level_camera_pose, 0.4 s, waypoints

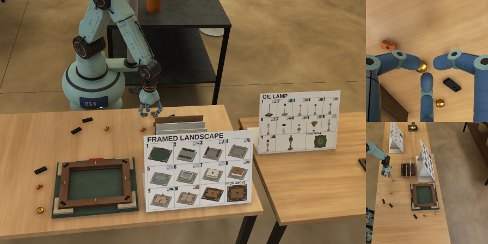R -69 1170 1338, 0 100 0, 67 0 74, 19, tips 0 -18 133, 15 9 132, -15 9 132. Base. Camera 1221, 5 67 74, 100 -8 0
R483792585500600500567500574019t500500500i500500500m500500500 B500500500

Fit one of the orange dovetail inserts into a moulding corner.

R489796593500600500563500578020t500501499i500499501m499500501
